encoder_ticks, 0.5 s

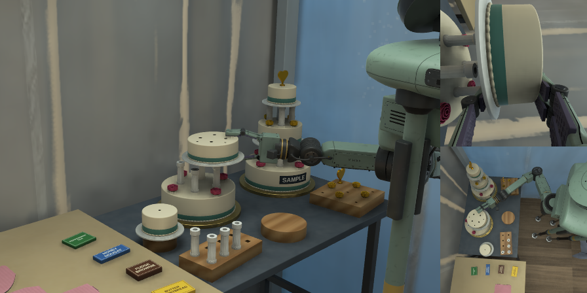R joints 71 75 -97 125 -119 0 -74, 748 162 217, 57 82 6, 1 -7 100, 60. Torso joints 612. Base. Camera -648 1083 727, 81 -51 -30, -53 -85 2
2851,2903,946,3474,689,2045,1206,60,612,0,0,2048

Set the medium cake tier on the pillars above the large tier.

2774,2786,1013,3416,532,2123,1302,56,613,0,0,2048
